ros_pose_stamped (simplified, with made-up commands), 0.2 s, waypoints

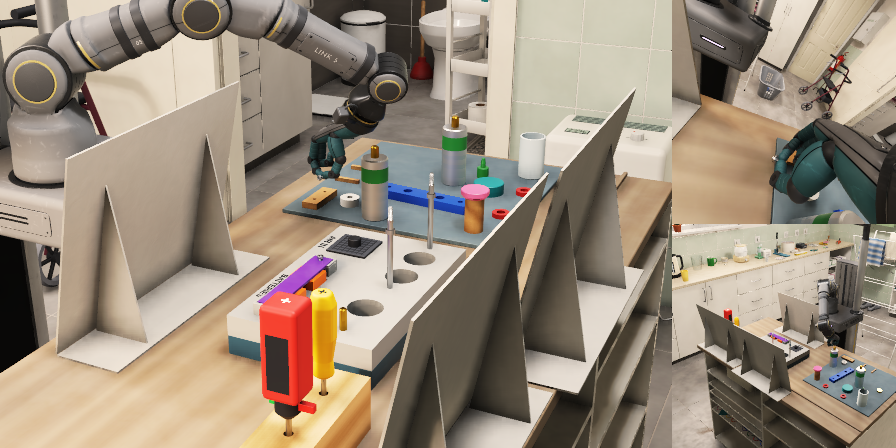R 380 282 89, -5 -23 -97, -91 40 -5, 0, tips 15 32 90, 16 44 92, 6 37 57. Base. Camera 1145 -1128 689, -43 81 -39, 89 46 -1
pose: {position: {x: 0.3805, y: 0.2821, z: 0.0894}, orientation: {x: 0.540, y: -0.833, z: 0.084, w: 0.085}}
gripper: {position: 0.0000}
thumb: {thumb_x: 0.0145, thumb_y: 0.0320, thumb_z: 0.0900}
index: {index_x: 0.0158, index_y: 0.0439, index_z: 0.0917}
middle: {middle_x: 0.0056, middle_y: 0.0366, middle_z: 0.0569}
base: {forward: 0.0000, left: 0.0000, turn_left: 0.000}

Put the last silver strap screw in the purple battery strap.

pose: {position: {x: 0.3836, y: 0.2853, z: 0.1021}, orientation: {x: 0.452, y: -0.877, z: 0.097, w: 0.135}}
thumb: {thumb_x: 0.0154, thumb_y: 0.0342, thumb_z: 0.0889}
index: {index_x: 0.0157, index_y: 0.0422, index_z: 0.0905}
middle: {middle_x: 0.0055, middle_y: 0.0366, middle_z: 0.0576}
base: {forward: 0.0000, left: 0.0002, turn_left: 0.000}
